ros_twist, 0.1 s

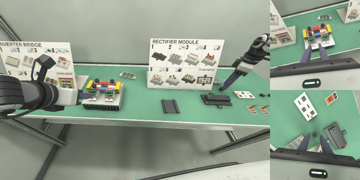R 492 -639 51, 0 0 -100, -60 80 0, 45. L 449 162 148, 62 -18 -77, -29 -96 0, 32. Base. Camera 149 -12 473, 67 -10 -73, -15 -99 0

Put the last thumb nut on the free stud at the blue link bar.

right_twist: {linear: {x: 0.000, y: 0.000, z: 0.000}, angular: {x: 0.00, y: 0.00, z: 0.00}}
right_gripper: {position: 0.045}
left_twist: {linear: {x: 0.000, y: 0.000, z: 0.000}, angular: {x: 0.00, y: 0.00, z: 0.00}}
left_gripper: {position: 0.032}
cmd_vel: {linear: {x: 0.000, y: 0.000}, angular: {z: 0.00}}
